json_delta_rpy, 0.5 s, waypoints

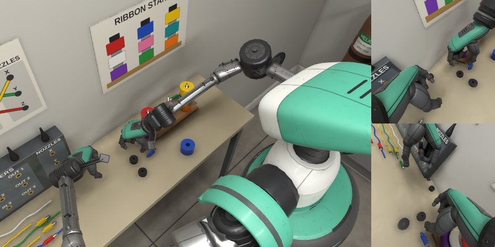R 488 123 95, -2 1 -100, 83 56 -1, 29, tips 15 17 124, 15 77 126, 6 43 74, -10 40 66, -21 39 60. L 494 266 126, -13 -26 -96, -88 48 -1, 29, tips 15 -16 124, 15 -77 126, 7 -44 74, -10 -40 66, -22 -39 59. Base. Camera -38 484 1081, 39 -46 -80, -71 -70 7

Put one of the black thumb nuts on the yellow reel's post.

{"right": {"position": {"x": 5.4, "y": -0.2, "z": -57.4}, "rotation": {"roll": -1.1, "pitch": -0.9, "yaw": 0.0}, "thumb": {"thumb_x": -0.1, "thumb_y": 0.2, "thumb_z": 0.2}, "index": {"index_x": -0.1, "index_y": 0.1, "index_z": 0.0}, "middle": {"middle_x": 0.2, "middle_y": 0.0, "middle_z": 0.6}, "ring": {"ring_x": 0.0, "ring_y": 0.0, "ring_z": -0.6}, "little": {"little_x": 0.2, "little_y": 0.1, "little_z": 0.0}}, "left": {"position": {"x": 0.1, "y": 0.2, "z": -6.8}, "rotation": {"roll": 0.1, "pitch": 0.0, "yaw": -0.2}, "thumb": {"thumb_x": -0.3, "thumb_y": 0.6, "thumb_z": 0.0}, "index": {"index_x": 0.0, "index_y": 0.2, "index_z": 0.0}, "middle": {"middle_x": 0.0, "middle_y": 0.0, "middle_z": 0.1}, "ring": {"ring_x": -0.1, "ring_y": -0.2, "ring_z": -0.4}, "little": {"little_x": 0.2, "little_y": 0.0, "little_z": 0.0}}, "base": {"forward": 0.0, "left": 0.1, "turn_left": 0.0}}
